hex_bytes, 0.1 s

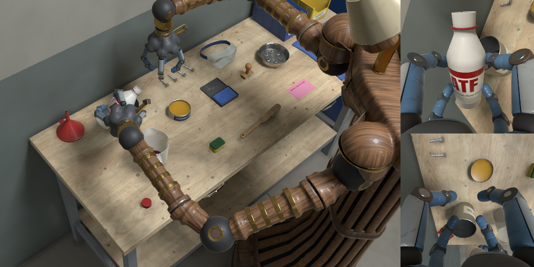R -52 1372 1408, 0 100 0, -5 0 -100, 64, tips 0 -42 179, 42 0 179, 0 42 179, -42 0 179. L -210 1399 1206, -27 47 84, 96 16 22, 86, tips 0 55 178, 52 -7 177, 4 -51 178, -53 6 178. Camera 1624, 6 78 62, 100 -7 0

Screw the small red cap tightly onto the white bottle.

7FF801800800800800AB98008008008008008008008008008008008008318EA75C7B382F760A2D800800800800800800800800800800800800
